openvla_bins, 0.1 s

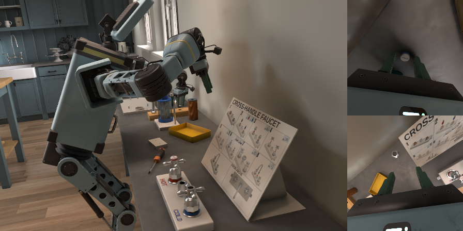R 143 -111 1238, 36 89 27, -15 34 -93, 56. L 44 -74 2133, -6 92 39, -63 27 -73, 47. Base. Camera 570, -7 -95 -29

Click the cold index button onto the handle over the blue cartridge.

128 128 128 128 128 128 130 128 128 128 128 128 128 17 128 128 128
